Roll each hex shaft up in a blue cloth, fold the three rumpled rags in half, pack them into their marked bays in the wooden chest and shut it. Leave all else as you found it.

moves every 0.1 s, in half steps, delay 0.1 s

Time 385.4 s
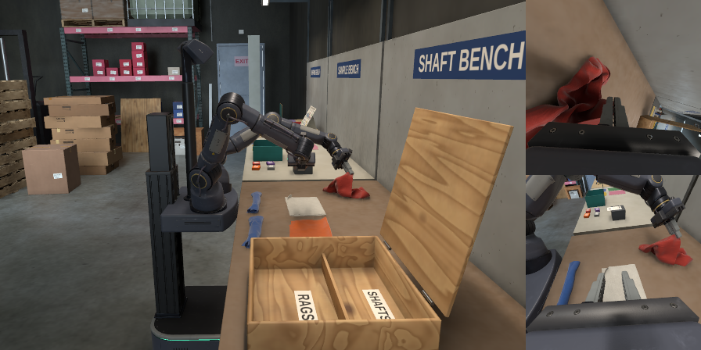C514 R539597685503549587600500496030e470528625 L607614735537562431530421446002e509553782

R496498507 L482430522510484507500
R495498509502500501500 L480428521510482507500
R495498509503500499500 L477430518509482505500
R495500509503500499500 L478432516510484503500
R496498507504500500500 L479438514513484502500
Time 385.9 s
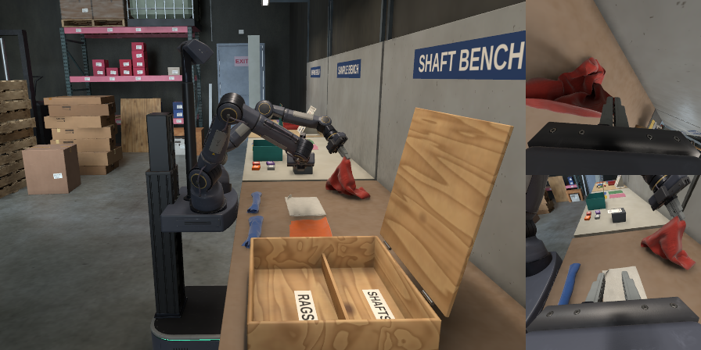C514 R538597687503548588600500496030e470528625 L602596740544569442542427446002e498538779

R496498507 L479440514519482498500
R495498509504502500500 L480442512523480494500
R495498511504502500500 L478444511524480492500
R495500511505500498500 L478446511524480492500
R496500512505500498500 L478446513527480491500
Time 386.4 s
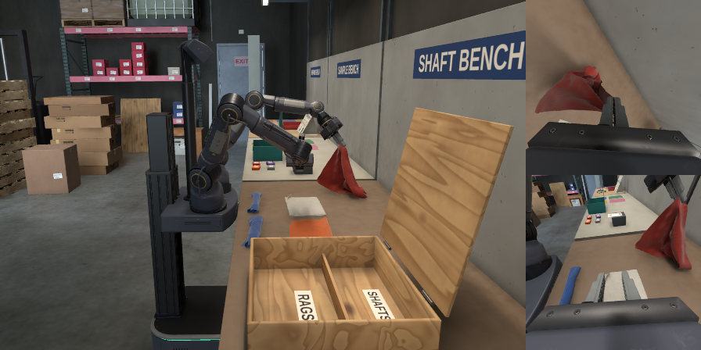C514 R538597690504544590600500495030e470529624 L597582743555575463549436441002e486527771

R496498512504500500500 L477448511527480491500e455470452
R494498512504500500500 L474448511525480490500
R493498514506500501500 L472450510525480490500
R494498517507500499500 L473450513525480490500
R494500517 L471450512524480492500
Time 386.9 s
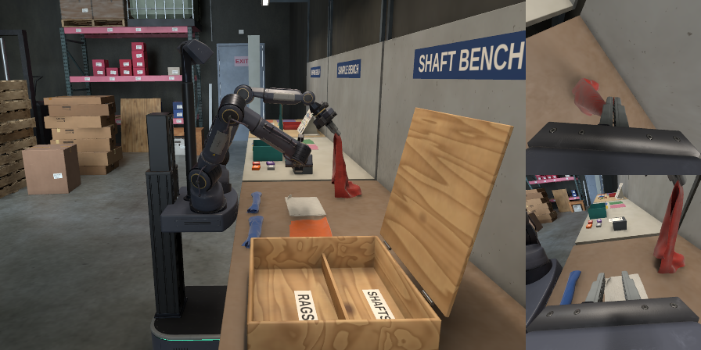C514 R537597693504540592600500496030e471529624 L591569746565575491555445436002e474520761

R494500515504500500500 L469448513524480492500
R494498515504500500500 L467452512521480495500
R494498517507500499500 L462452512512476499500
R493498519507502499500 L458452512503474504500
R493498519507502499500 L453452512496474507500
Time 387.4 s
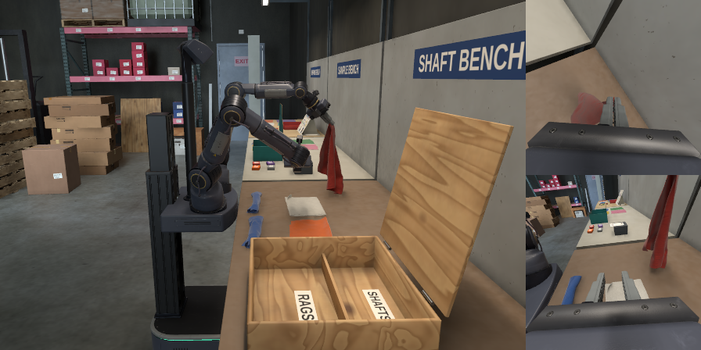C514 R536597697504535594600500496030e473530623 L583556749567572516565453440002e465517753

R492498520507500499500 L451452513495474506500
R492500520507500499500 L449454512495474506500
R494498521509500500500 L449456512495474506500
R494498521509500500500 L447460511494474508500
R493498519507500499500 L448464509494474508500
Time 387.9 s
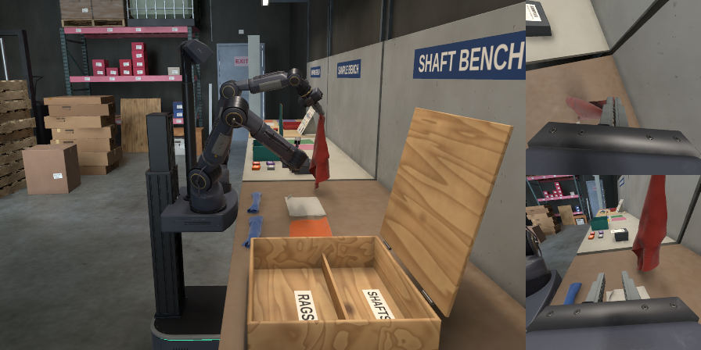C514 R534597702504528596600500495030e475532623 L570544752558576527579454459002e461516752

R493500519507500499500 L449470508495474506500
R494500517507500499500 L452478507496476507500
R494498517507500499500 L452482507497480510500
R494498517505502498500 L450484506499482511500
R493498514504502500500 L448486505500484509500
